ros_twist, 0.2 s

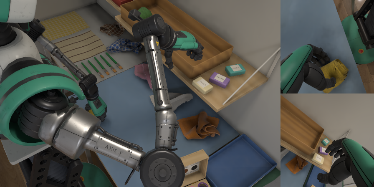R 439 -202 541, 18 -1 -98, 98 0 18, 60, tips 15 9 124, 21 84 125, 4 84 125, -13 85 121, -27 87 109. L 237 137 31, -14 45 -88, -25 84 47, 49, tips 15 -15 124, 21 -79 125, 4 -79 125, -12 -77 122, -27 -79 110. Base. Camera -26 -653 1092, 38 55 -75, 83 -56 1

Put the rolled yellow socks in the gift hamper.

right_twist: {linear: {x: 0.000, y: 0.000, z: 0.000}, angular: {x: 0.00, y: 0.00, z: 0.00}}
right_gripper: {position: 0.060}
right_thumb: {thumb_x: 0.000, thumb_y: 0.000, thumb_z: 0.000}
right_index: {index_x: 0.000, index_y: 0.000, index_z: 0.000}
right_middle: {middle_x: 0.000, middle_y: 0.000, middle_z: 0.000}
right_ring: {ring_x: 0.000, ring_y: 0.000, ring_z: 0.000}
right_little: {little_x: 0.000, little_y: 0.000, little_z: 0.000}
left_twist: {linear: {x: -0.003, y: 0.015, z: -0.003}, angular: {x: 0.17, y: 0.07, z: 0.00}}
left_gripper: {position: 0.040}
left_thumb: {thumb_x: 0.000, thumb_y: -0.010, thumb_z: 0.000}
left_index: {index_x: 0.000, index_y: 0.019, index_z: 0.000}
left_middle: {middle_x: 0.000, middle_y: 0.024, middle_z: 0.000}
left_ring: {ring_x: 0.000, ring_y: 0.006, ring_z: -0.002}
left_little: {little_x: 0.000, little_y: 0.000, little_z: 0.000}
cmd_vel: {linear: {x: 0.000, y: 0.000}, angular: {z: 0.00}}
